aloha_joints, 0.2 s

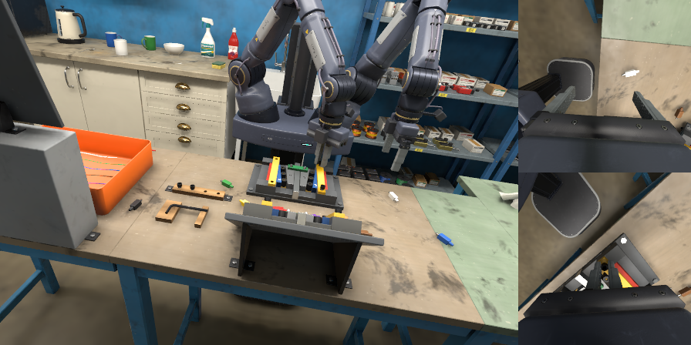R joints -61 53 -25 97 7 46 74, 370 97 63, 0 1 -100, 59 81 1, 12. L joints 17 10 6 122 -28 48 -82, 347 300 102, 0 -1 -100, 100 0 0, 108. Torso joints 579. Base. Camera 1174 -26 487, -85 -6 -52, -14 99 10
[0.296, 0.176, 0.101, 2.128, -0.491, 0.829, -1.436, 0.98, -1.073, 0.929, -0.428, 1.698, 0.127, 0.808, 1.295, 0.11, 0.579, 0.000, 0.000, 0.000]

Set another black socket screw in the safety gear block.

[0.296, 0.176, 0.101, 2.128, -0.491, 0.829, -1.436, 0.98, -1.157, 0.968, -0.551, 1.697, 0.268, 0.824, 1.683, 0.00, 0.579, 0.000, 0.000, 0.000]
